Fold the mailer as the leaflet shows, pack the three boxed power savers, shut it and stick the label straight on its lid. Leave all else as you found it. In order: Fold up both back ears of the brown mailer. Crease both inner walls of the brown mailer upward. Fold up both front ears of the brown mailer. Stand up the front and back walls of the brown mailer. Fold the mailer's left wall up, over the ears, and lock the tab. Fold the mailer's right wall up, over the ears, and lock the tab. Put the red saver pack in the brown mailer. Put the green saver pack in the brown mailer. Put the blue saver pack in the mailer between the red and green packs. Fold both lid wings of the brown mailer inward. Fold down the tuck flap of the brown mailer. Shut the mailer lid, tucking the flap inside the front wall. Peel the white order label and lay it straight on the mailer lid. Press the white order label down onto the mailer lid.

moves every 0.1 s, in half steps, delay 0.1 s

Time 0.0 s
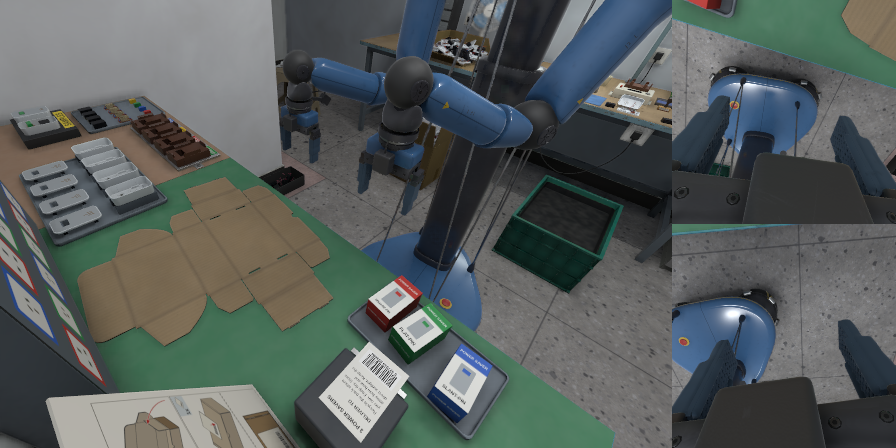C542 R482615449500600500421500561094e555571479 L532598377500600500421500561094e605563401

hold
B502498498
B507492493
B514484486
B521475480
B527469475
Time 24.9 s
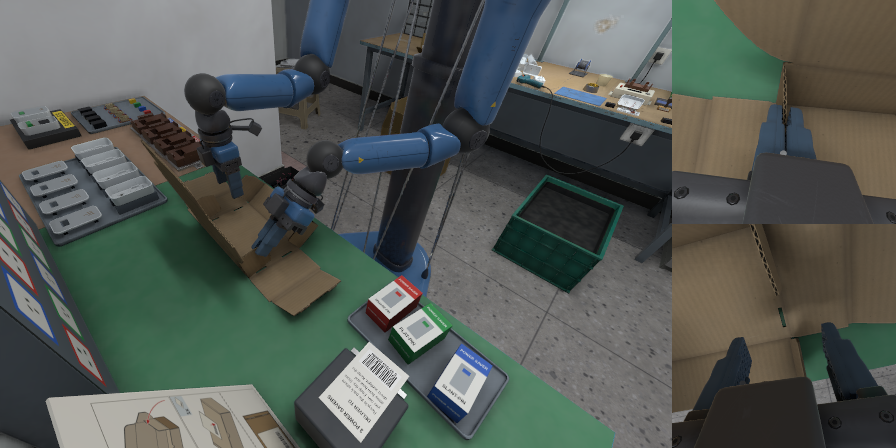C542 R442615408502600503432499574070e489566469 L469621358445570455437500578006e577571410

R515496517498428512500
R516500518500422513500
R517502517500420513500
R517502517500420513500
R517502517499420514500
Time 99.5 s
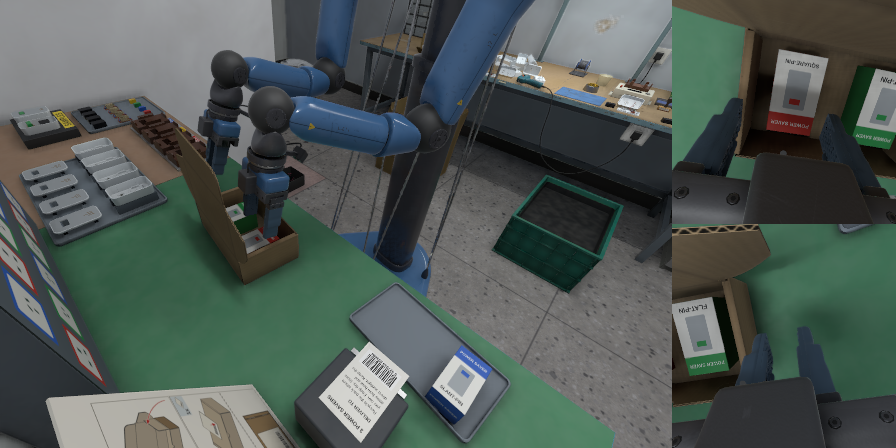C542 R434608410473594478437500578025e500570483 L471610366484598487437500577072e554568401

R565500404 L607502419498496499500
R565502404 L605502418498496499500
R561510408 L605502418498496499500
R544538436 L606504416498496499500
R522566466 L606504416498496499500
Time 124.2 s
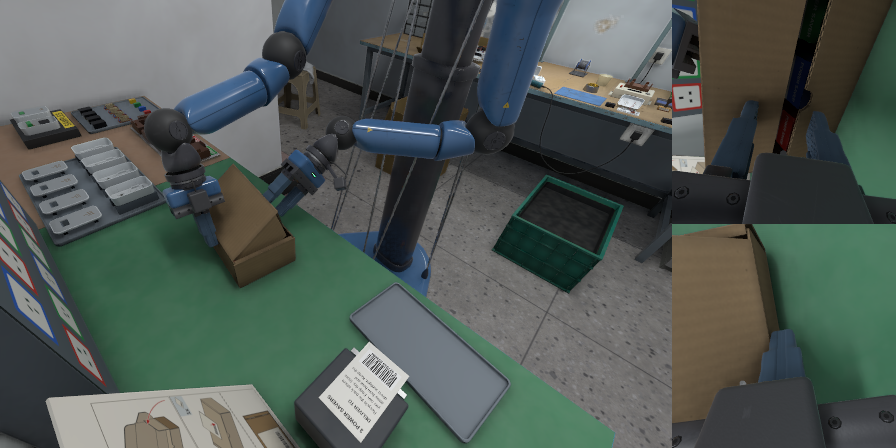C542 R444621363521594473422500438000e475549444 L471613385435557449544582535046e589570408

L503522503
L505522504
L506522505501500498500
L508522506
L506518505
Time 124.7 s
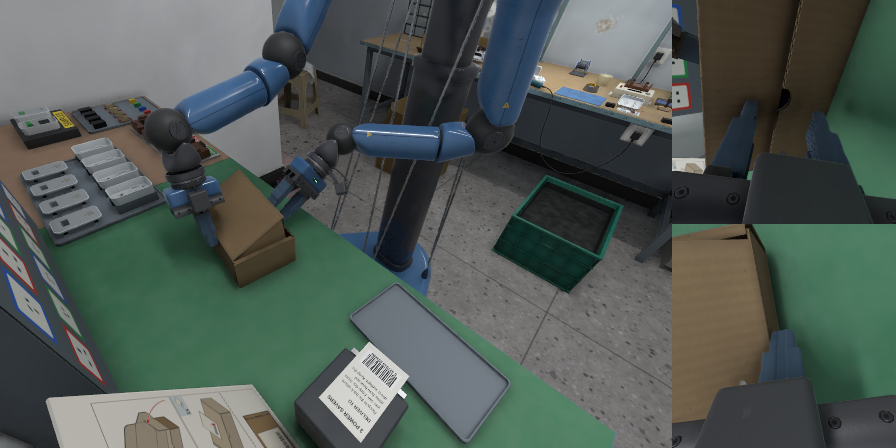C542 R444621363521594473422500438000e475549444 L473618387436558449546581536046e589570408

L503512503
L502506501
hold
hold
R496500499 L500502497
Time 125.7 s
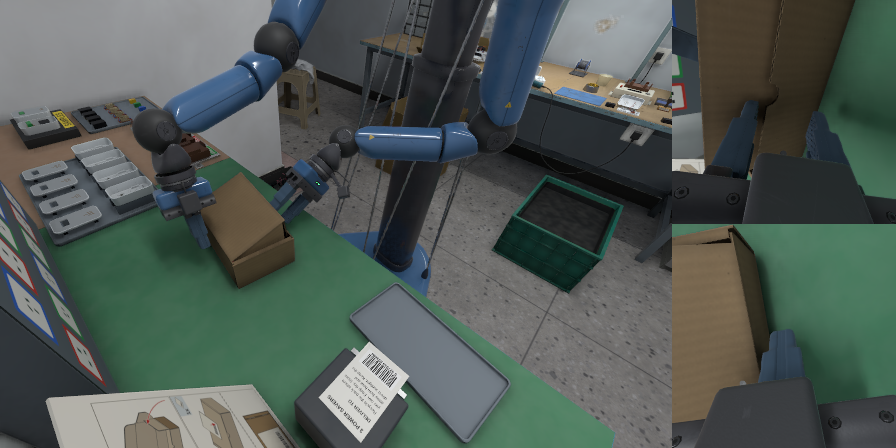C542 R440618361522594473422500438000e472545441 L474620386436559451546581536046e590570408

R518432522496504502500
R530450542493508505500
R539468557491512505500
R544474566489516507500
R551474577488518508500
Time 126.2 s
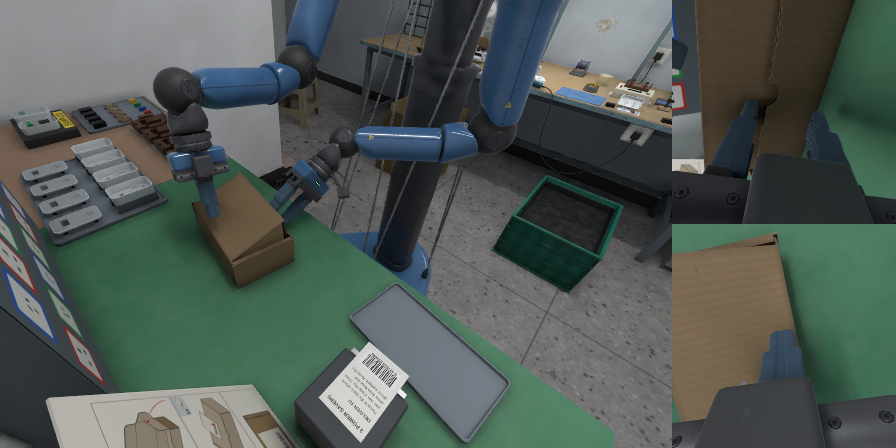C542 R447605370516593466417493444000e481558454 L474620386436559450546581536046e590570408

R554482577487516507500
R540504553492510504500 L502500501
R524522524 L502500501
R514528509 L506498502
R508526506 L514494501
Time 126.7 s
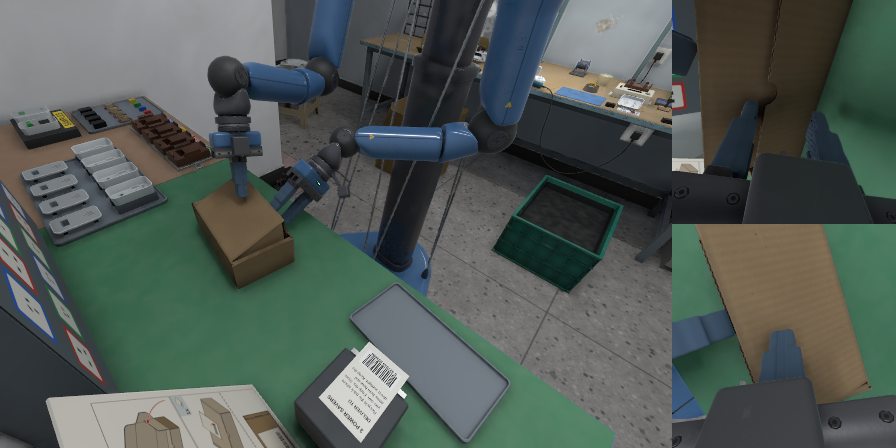C542 R457606384508590458413486453000e495568474 L475619387436559450546581536046e591570408

R508528506 L535484495
R508530506 L554476487
R506530505 L561472482
R506530505 L561468472500500500486
R505528504 L561452444497498500500
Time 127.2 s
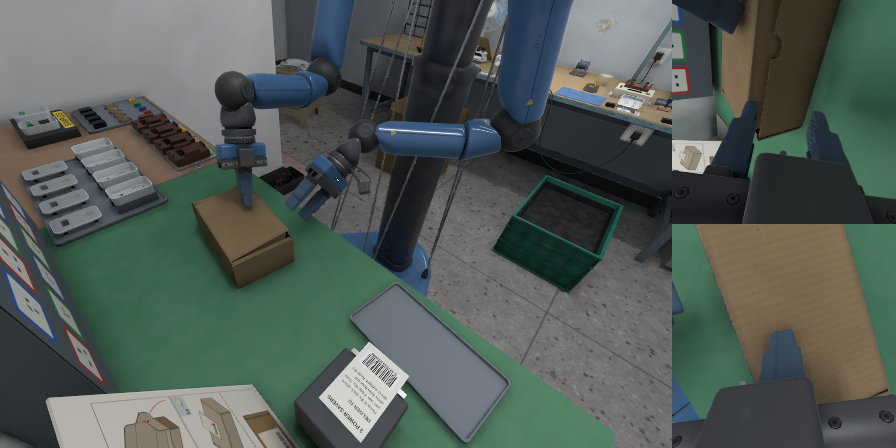C542 R458612385508590458413485453000e497569476 L487614384436559451547581536046e601567407

R505524504 L562444417495494503500
R503514503 L561460395488484506500
R497496503 L560482381481476508500
R482460503504498501500 L558498374477470510500
R459438503505496504500 L558506372476466511500
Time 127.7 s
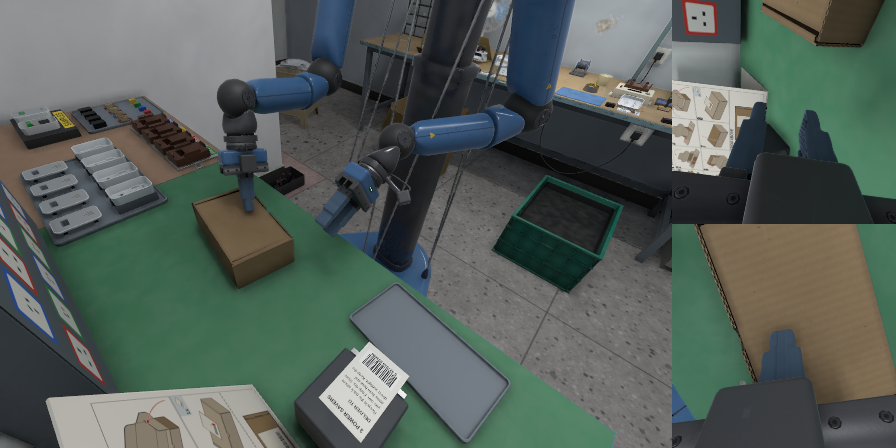C542 R458614386508591459413486453000e497569477 L504605358441550437538586533032e612563422

R427456505509494505500 L558506372476466511500
R405480506512494507500 L558506374476468511500
R400490506514494509500 L556506380476468511500
R403492506514494509500 L550506394480472509500
R401490508514492509500 L530504434488482506500
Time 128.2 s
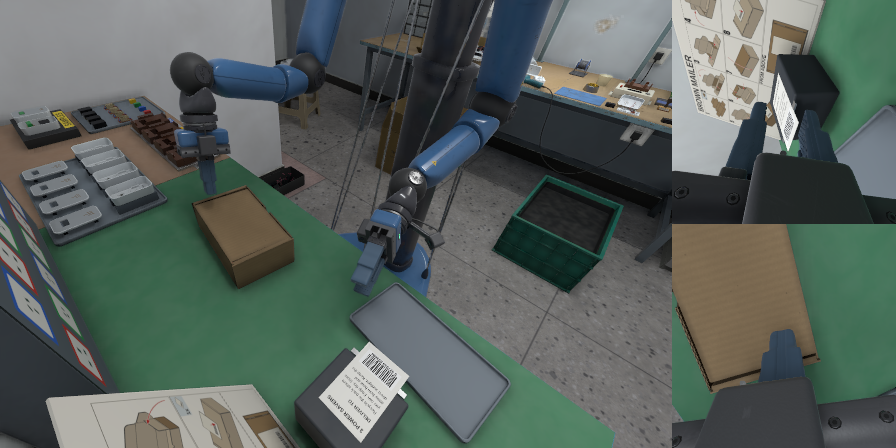C542 R436605387504595468417486446000e486565467 L519606324460528413520596522032e598566431

R398488508514492509500 L510502478
R397488509512494510500
R404488510512494510500
R441492506508496506500
R480496499
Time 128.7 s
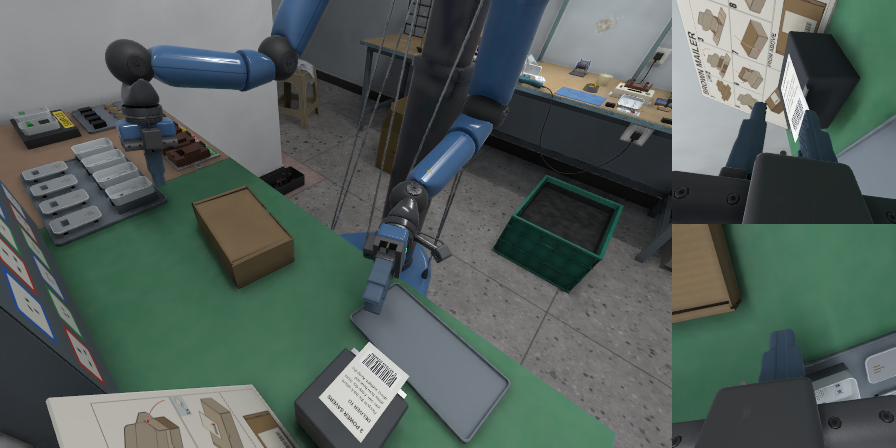C542 R409603389499598480422486439000e469554456 L522606319464525410518597519032e593567430

hold
R503498500
hold
hold
B497502500
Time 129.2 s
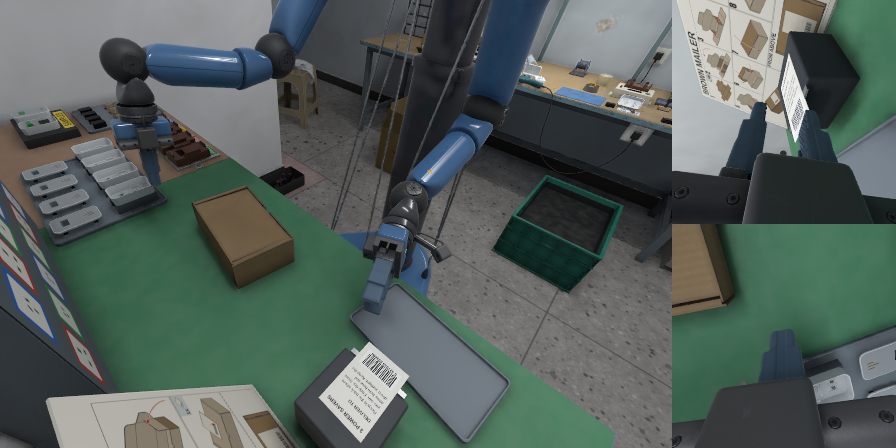C542 R409603389498598480422486439000e468553456 L522606319464525410518597519032e593567429

B489508500
B478516500
B469521501
R512490502500500503500 B466523501
B469522501
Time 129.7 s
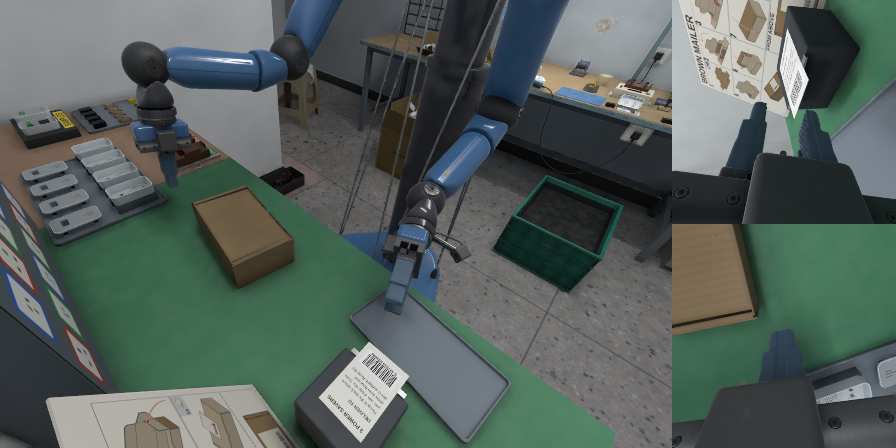C542 R424603390498598480422486439000e483553457 L537606320464525410518597519032e608567431

R500500500 B478516500
B489508500
hold
hold
hold
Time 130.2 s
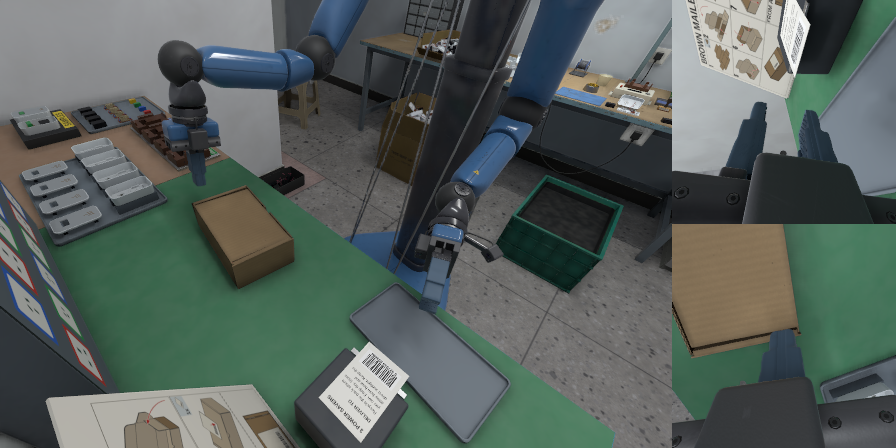C542 R432603390498598480422486439000e491553457 L545606320464525410518597519032e616567431

hold
hold
hold
hold
hold
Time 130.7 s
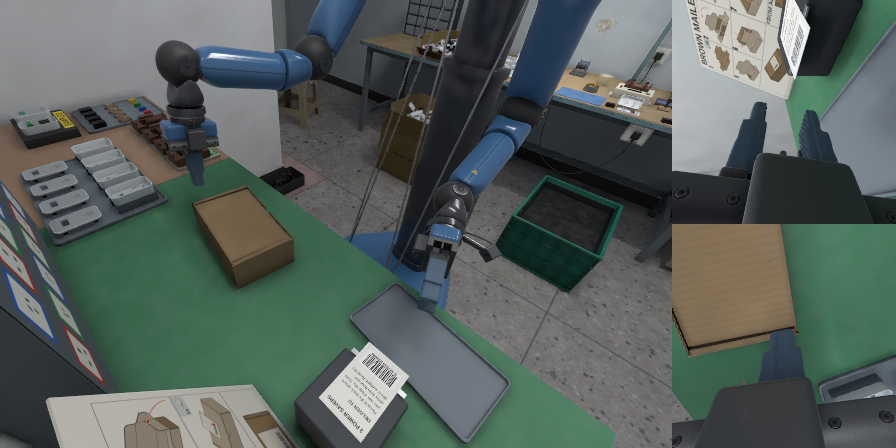C542 R432602390498598480422486439000e490553457 L545606320464525410517597519032e615567431

hold
L475520477
L452538451
L445540440
L450532447
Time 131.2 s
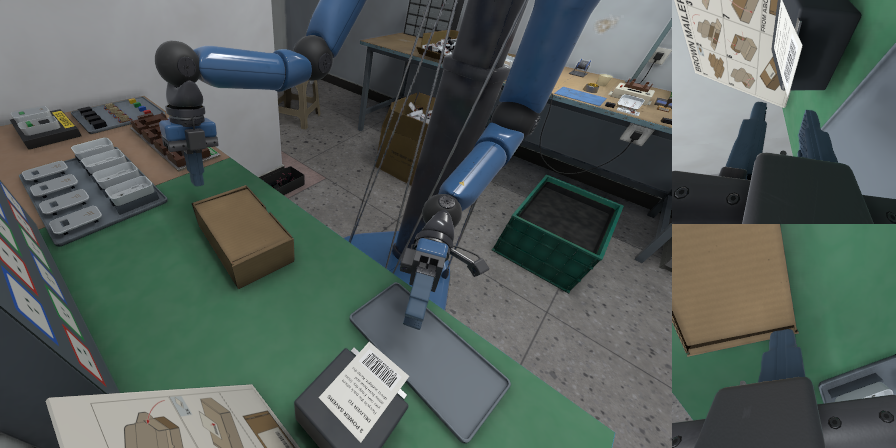C542 R431603390498598480422486439000e490553457 L536613312464524410517597519032e607570421

L470518470
L491506492
hold
hold
hold
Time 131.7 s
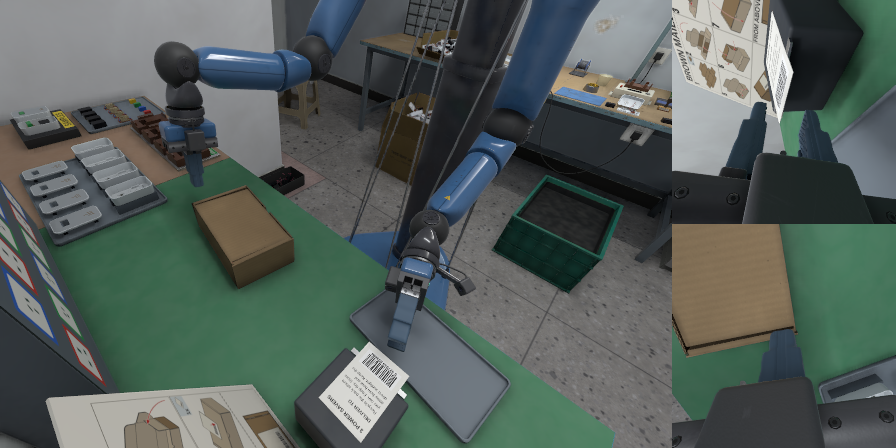C542 R431603391498598480422486439000e490553457 L533615308464524410518597519032e603571416

hold
hold
L501500498
L503500500
hold
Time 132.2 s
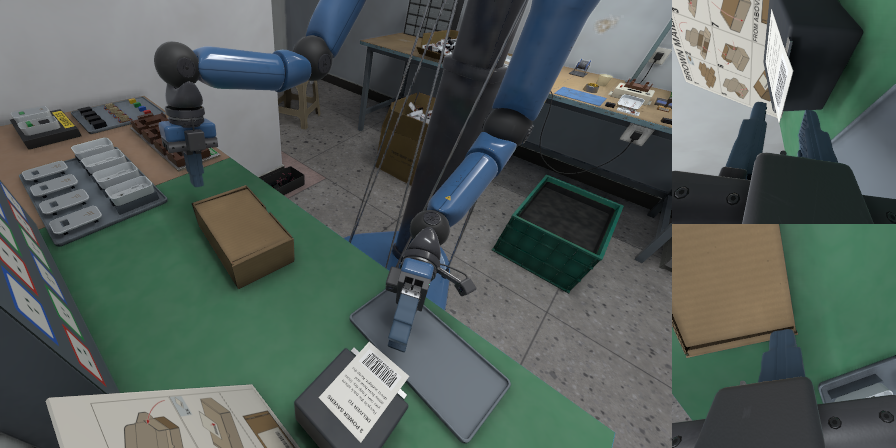C542 R431603390498598480422486439000e490553457 L533615308464525410518597519032e603571416

hold
hold
L487500487
L476498473
L472498467
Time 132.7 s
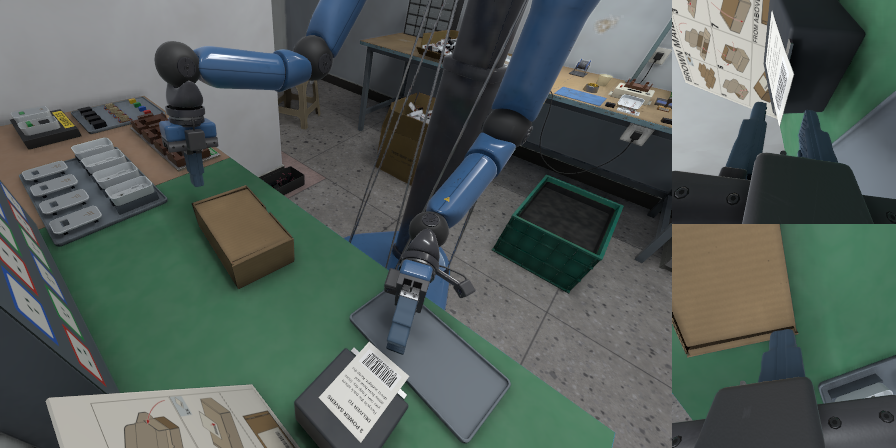C542 R431603390498598480422486439000e490553457 L531615306464524410518597519032e602571415

L476500470500500500468
L484500482
hold
hold
hold
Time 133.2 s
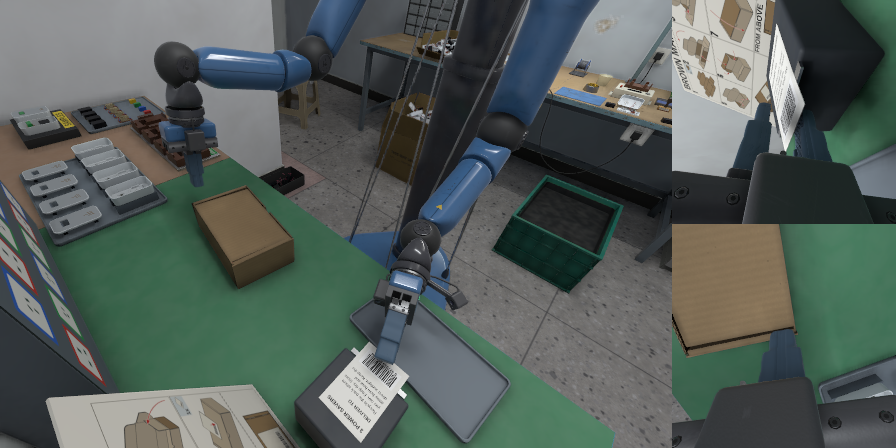C542 R431603390498598480422486439000e490553457 L527615301464524410518597519011e597571409

hold
L502498501
L506480505
L513462513
L527452530
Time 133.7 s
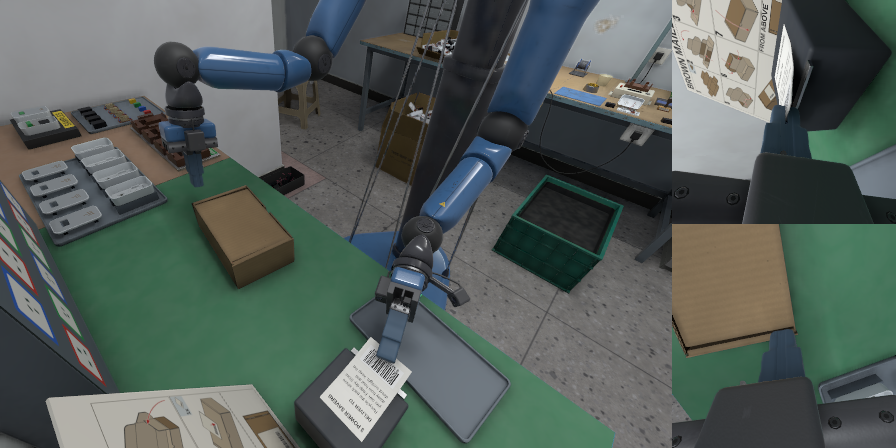C542 R431603390498598480422486439000e490553457 L528611302464525410518596519000e599571412

L536446545
L532448562
L513456575499502502500
L472472583500504500500
L432488587500506500500
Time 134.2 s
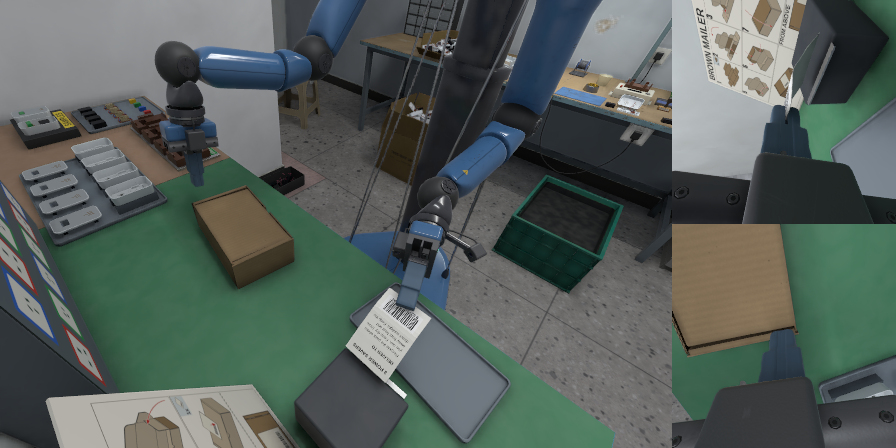C542 R431603390498598480422486439000e490553457 L533600317463525410518597519000e610570423

L412496586499508502500
L406500584497508500500
L405502585500506500500
L404500587500506500500
L404500587500508500500
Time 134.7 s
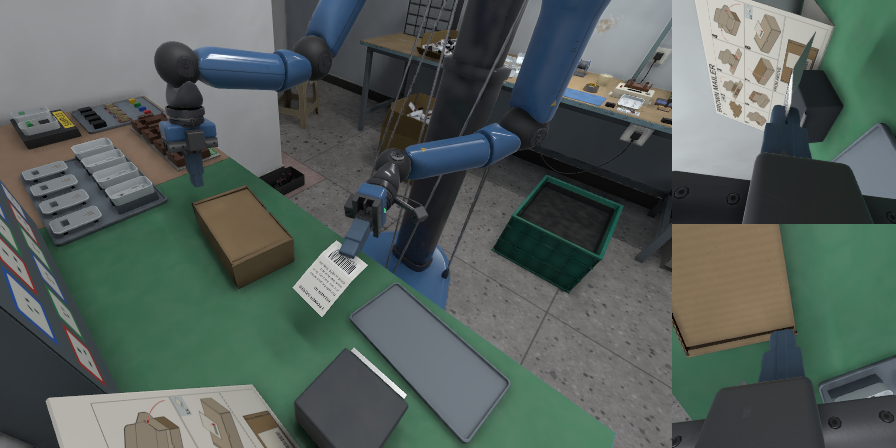C542 R431603390498598480422486439000e490553457 L510599341458525413519597518000e611570415

L404500587500508500500
L405500585500508500500
L405500585500508500500
L405500585500508500500
L407500586502508501500
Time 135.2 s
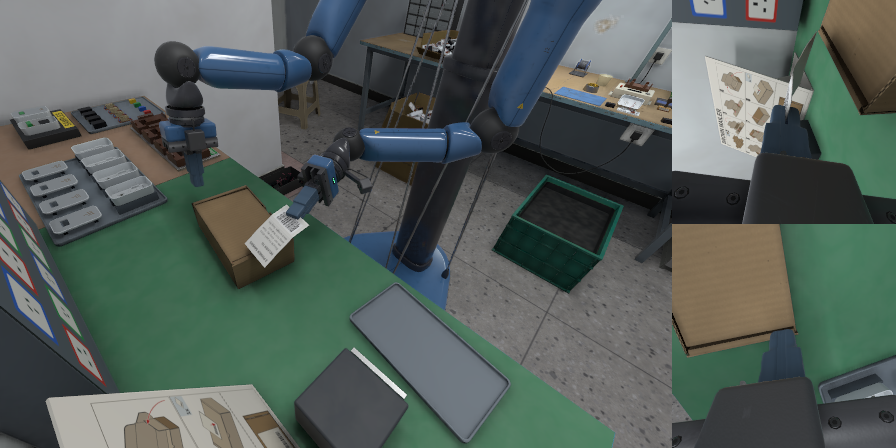C542 R431603390498598480422486439000e490553457 L481599367452524416520597516000e588571411

L413500584502506501500
L419504581500506500500
L435508571
L452510559
L474506533
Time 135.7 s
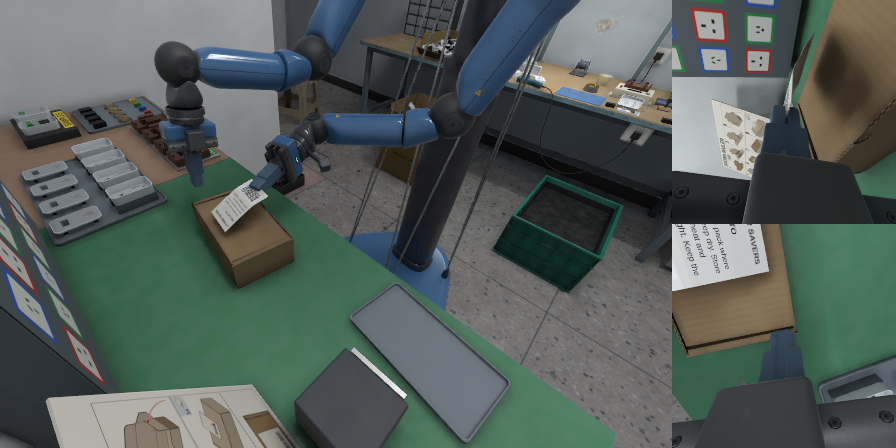C542 R431603390498598480422486439000e490553457 L462601387449524417520597515000e567565418

L491502511
hold
hold
hold
hold
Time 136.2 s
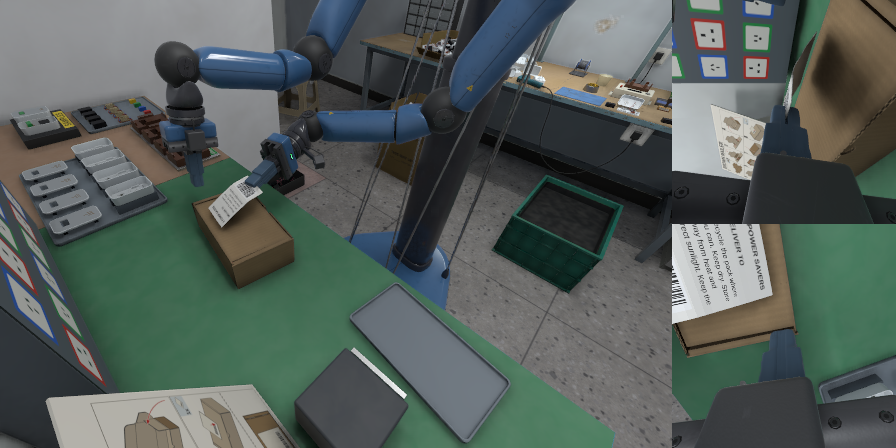C542 R431603390498598480422486439000e490553457 L460601389448524418520597515000e565565419

L501522498
L501544498
L501552498
L500546500
L500528500
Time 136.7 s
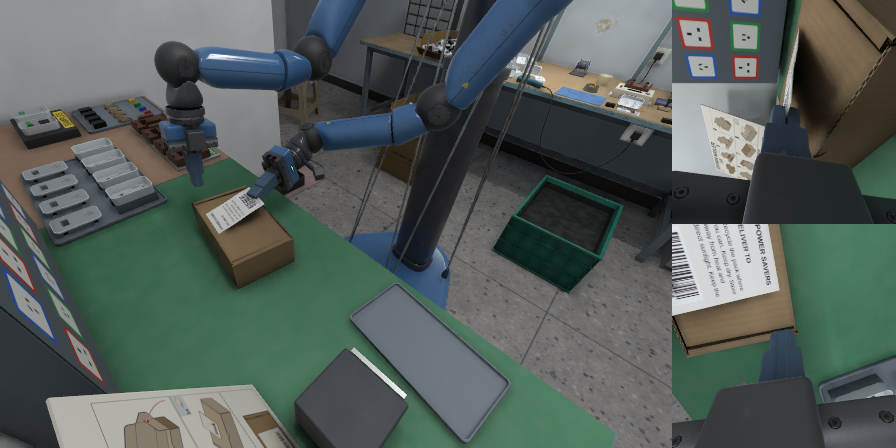C542 R431603390498598480422486439000e490553457 L461610388449524418520597515000e562563420

hold
L502500501
hold
hold
hold
hold
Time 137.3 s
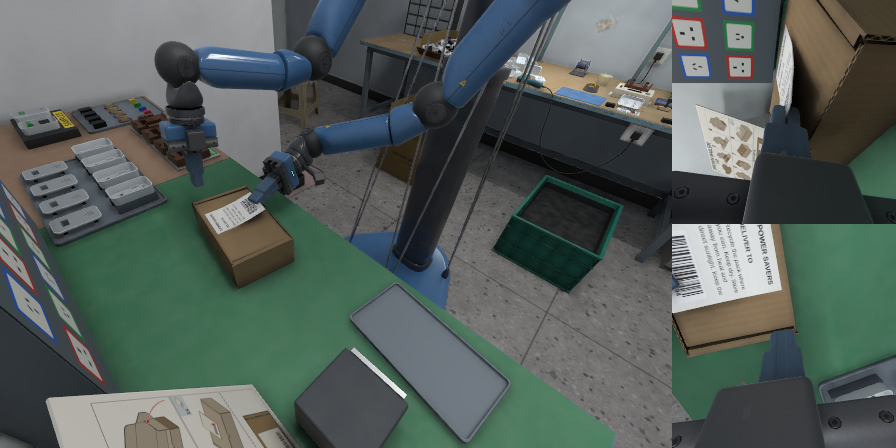C542 R431603390498598480422486439000e490553457 L461613389448524418520597515000e560563420

L497498500
hold
hold
hold
R526510472
R551520444
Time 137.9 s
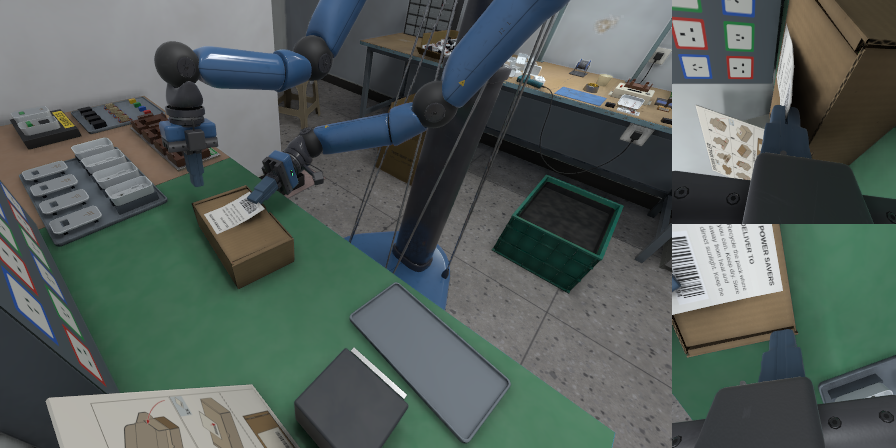C542 R432603390498598480422486439000e491553456 L460612389448524418520597515000e560562420

R559526434500502500500
R551530444
R533540465
R513548487500500500500
R501540498
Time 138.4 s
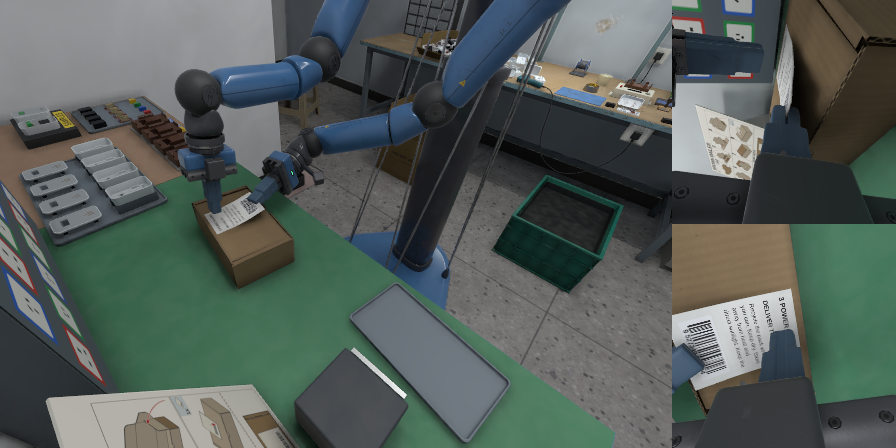C542 R444612376498598480421486440000e495551450 L460612388448524418520597516000e560562420

R500524500 L500500503500500500512
R500510500 L502500501
R500510500
hold
hold
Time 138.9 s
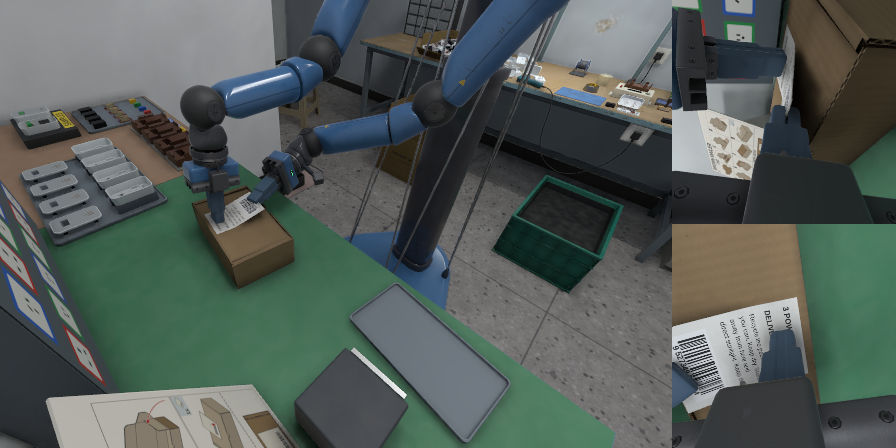C542 R444616376498598480421486440000e495551450 L460612389448524418520597515012e560562420

hold
hold
hold
hold
hold
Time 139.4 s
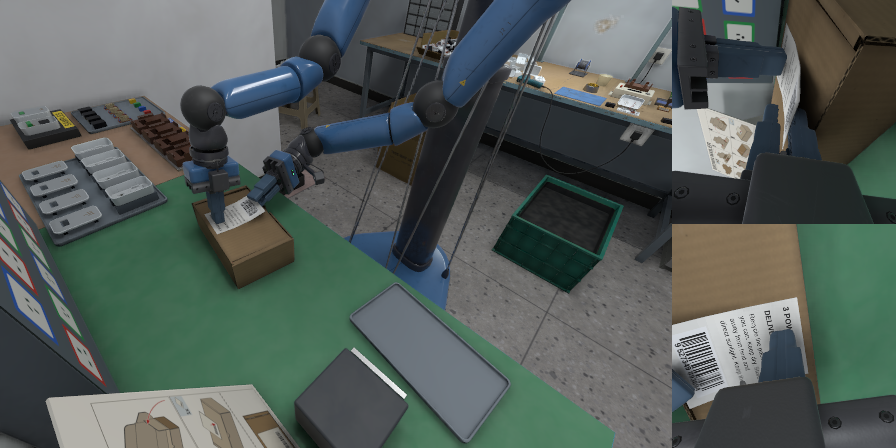C542 R444616376497598480421486440000e495551450 L461612389448524418520597515012e560562420

L497500497
L497502497
hold
hold
hold
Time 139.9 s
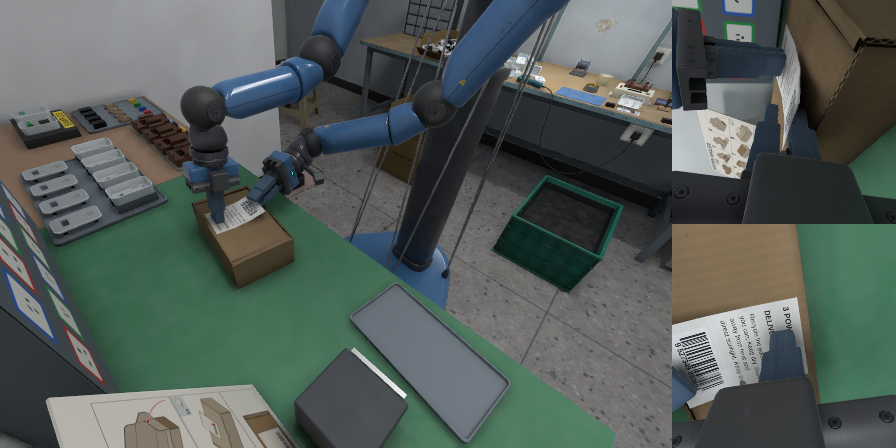C542 R444616376497598480421486440000e495551450 L460613389448524418520597515012e560562420

L504494498
L515490497
L536490491
L555492483
L565488473
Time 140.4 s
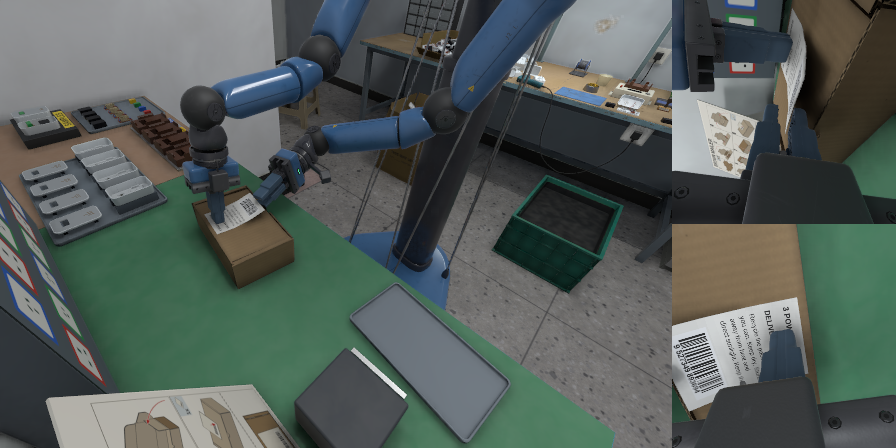C542 R444616376497598480421486440000e495551450 L468610387448524418520597516012e570567418

R500506500 L569478466
R500494500 L570464451
R505482504 L570454439500498500540
R529480524 L572452430500498500540
R554492541 L573456426499500502540
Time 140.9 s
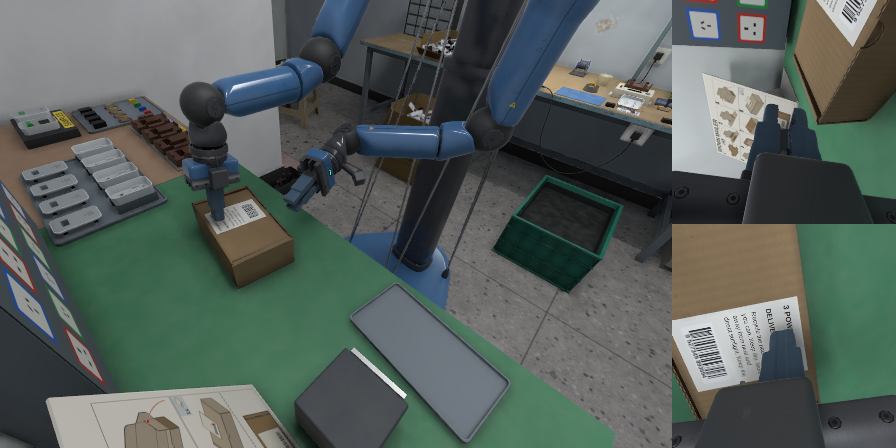C542 R446613378498598480421486440000e497554453 L487601372449525418521596517012e596571411

R542514531 L573460426497500500540
R516528513 L568464429497500500540
R502524501 L539480455499498502538
L510496482
L497500497500500500500
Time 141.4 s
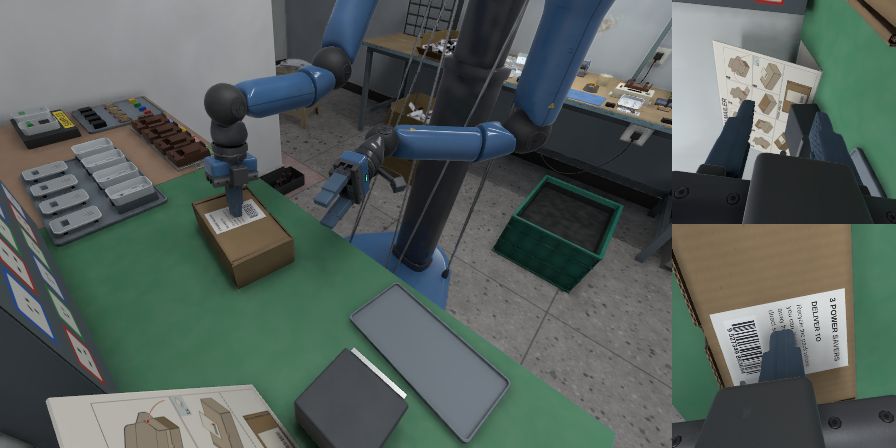C542 R452616382497598480421486440000e502558457 L501593359449524418520597516052e610570412

R497506500
R497494500 L497502500
R503480503
R529480521
R552492540
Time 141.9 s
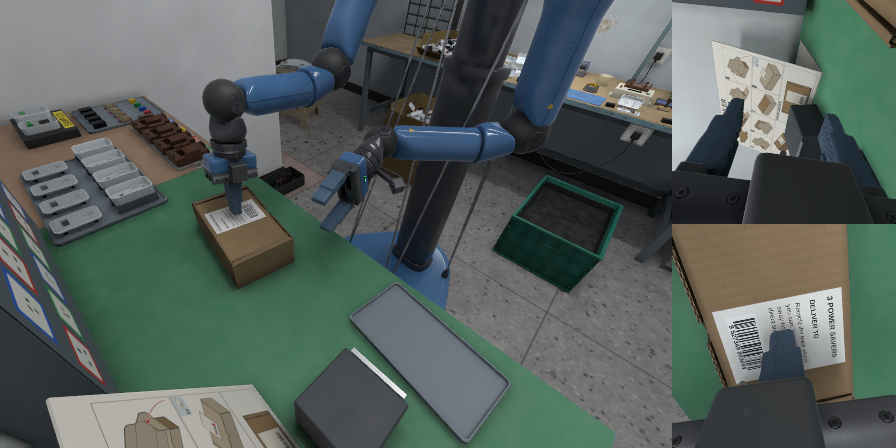C542 R454614384498598480421486440000e504560459 L500594358449525418521597516070e610570412

R540514533
R516530513
R502526501
hold
hold
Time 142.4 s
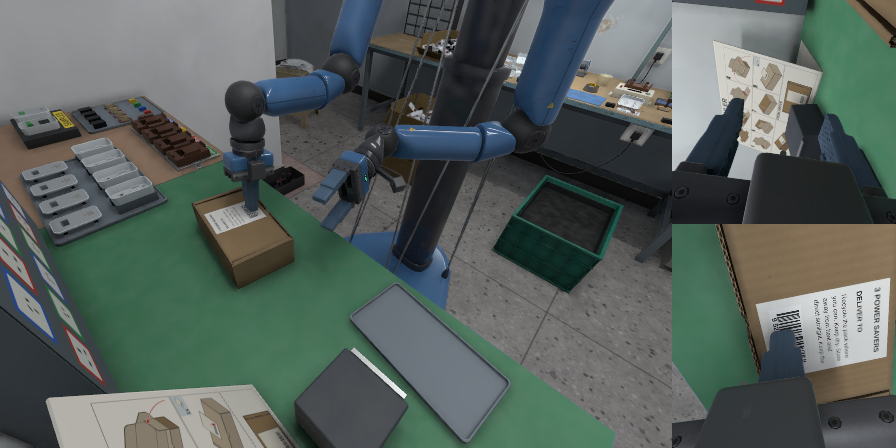C542 R460617388497598480421486440000e508563464 L501594359449524418520597516070e610570412

hold
hold
R497466503500500500540
R494426511500500500540
R481422539500500500540
R472442573500500500540
